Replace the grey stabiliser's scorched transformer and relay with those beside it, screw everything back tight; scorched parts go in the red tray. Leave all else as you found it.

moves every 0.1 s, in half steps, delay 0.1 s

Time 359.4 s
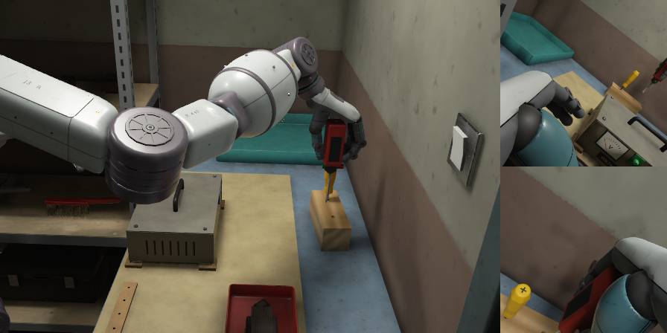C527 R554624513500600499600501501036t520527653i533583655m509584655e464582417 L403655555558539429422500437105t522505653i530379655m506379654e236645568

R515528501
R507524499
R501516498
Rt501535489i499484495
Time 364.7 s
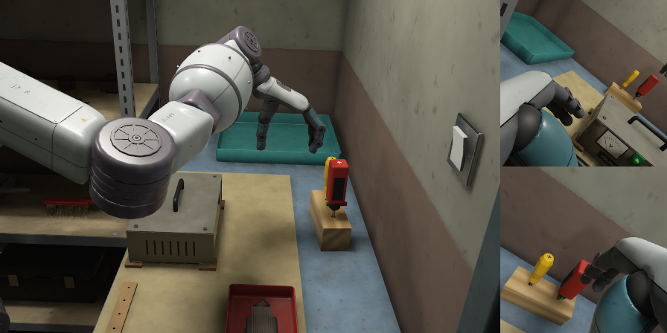C527 R524620515503600498600497497105t521495653i534621655m509621655e461583408 L402655555558539429422500437105t522505653i530379655m506379654e236644568

R481506501i500506500m500508500
Ri500506499
R500500500
hold
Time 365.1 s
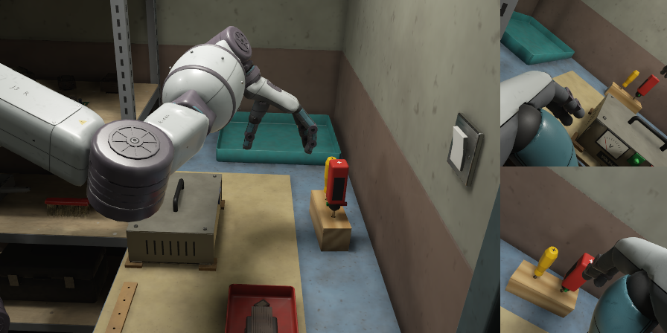C527 R521620515502600497600498497119t522487652i534629654m509630655e460583407 L402655555558539429422500437105t522505653i530379655m506379654e236644568

hold
hold
hold
hold
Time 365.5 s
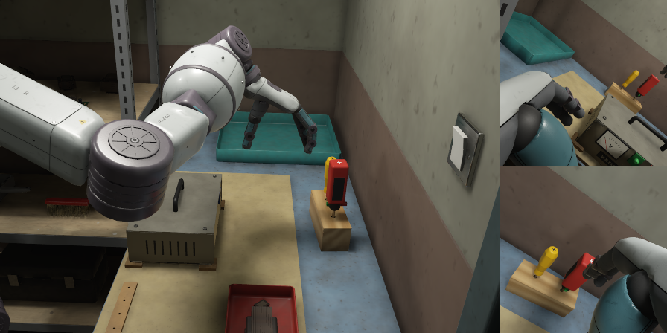C527 R520620515502600497600498497119t522486652i534630654m509630655e460583407 L402655555558539429422500437105t522505653i530379655m506379654e236644568

hold
hold
hold
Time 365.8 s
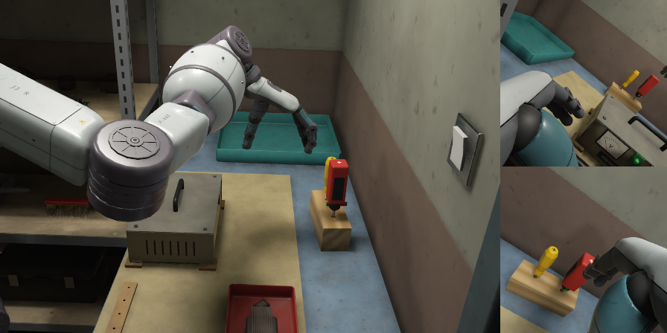C527 R520620515502600497600498497119t522486652i534630654m509630655e460583407 L402655555558539429422500437105t522505653i530379655m506379654e236644568

hold
hold
hold
hold
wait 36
done
